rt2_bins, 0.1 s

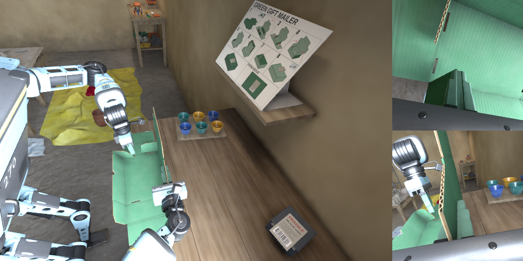R 546 -89 946, 3 100 0, 100 -3 1, 2. L 431 111 857, 12 -14 -98, 5 -99 14, 0. Base. Camera 494 -507 1553, 26 67 -69, 95 -31 6

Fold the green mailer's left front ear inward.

0 128 128 128 128 128 128 255 131 131 136 130 134 141 255 128 128 128
